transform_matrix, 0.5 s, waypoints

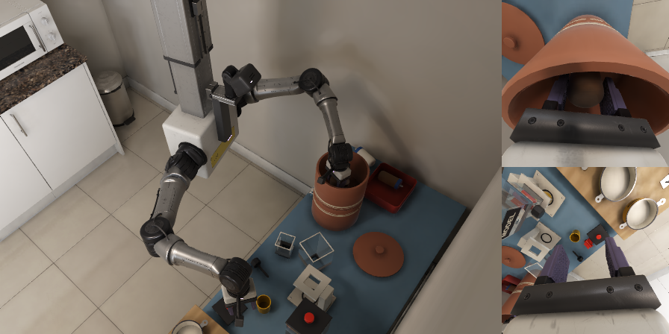R 511 -625 1118, 9 -11 -99, -77 -64 0, 58. L 591 44 987, 0 0 -100, -84 54 0, 48. Base. Camera 816 -1029 2432, -31 54 -78, 89 45 -5
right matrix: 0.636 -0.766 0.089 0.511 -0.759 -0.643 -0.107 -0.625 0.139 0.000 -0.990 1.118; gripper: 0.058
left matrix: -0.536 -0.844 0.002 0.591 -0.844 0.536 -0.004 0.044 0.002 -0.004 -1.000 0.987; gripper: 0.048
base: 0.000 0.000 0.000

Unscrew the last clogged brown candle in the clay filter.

right matrix: 0.636 -0.766 0.089 0.511 -0.759 -0.643 -0.107 -0.625 0.139 0.001 -0.990 1.118
left matrix: -0.146 -0.989 0.003 0.591 -0.989 0.146 -0.003 0.044 0.003 -0.004 -1.000 0.987; gripper: 0.058
